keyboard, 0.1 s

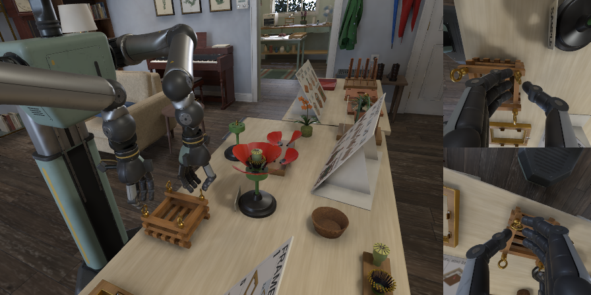R -267 469 580, 1 100 1, 3 -1 100, 17, tips 0 -18 145, 23 16 146, 0 16 147, -23 16 146. L -104 472 641, 0 100 0, 91 0 -42, 17, tips 0 18 145, 23 -16 146, 0 -17 146, -23 -16 146. Base. Camera 607, -3 48 88, 100 7 0

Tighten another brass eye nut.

R> q12 L> q12
